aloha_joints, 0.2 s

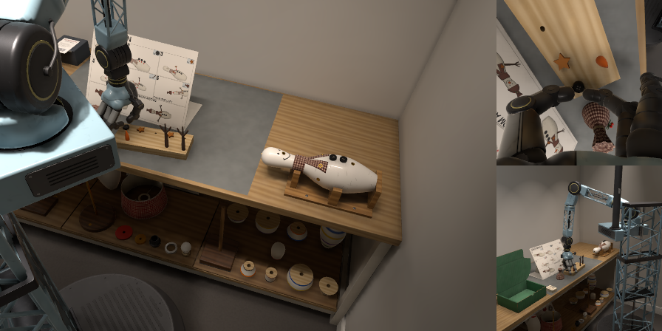R joints -48 66 6 110 -53 6 -89, 387 440 52, 0 0 -100, -98 -21 0, 13, tips 0 -20 157, 30 111 168, 0 16 159, -30 111 167. Torso joints 740. Base. Camera 23 -619 961, 48 51 -71, 79 -61 10
[-0.838, 1.150, 0.101, 1.927, -0.922, 0.109, -1.558, 0.08, 0.000, -0.020, 0.157, 0.030, 0.111, 0.168, 0.000, 0.016, 0.159, -0.030, 0.111, 0.167, 0.740, 0.000, 0.000, 0.000]

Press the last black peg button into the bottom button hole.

[-0.824, 1.132, 0.118, 1.937, -0.922, 0.126, -1.564, 0.04, 0.000, -0.017, 0.158, 0.030, 0.125, 0.156, 0.000, 0.013, 0.161, -0.030, 0.125, 0.157, 0.740, 0.000, 0.000, 0.000]
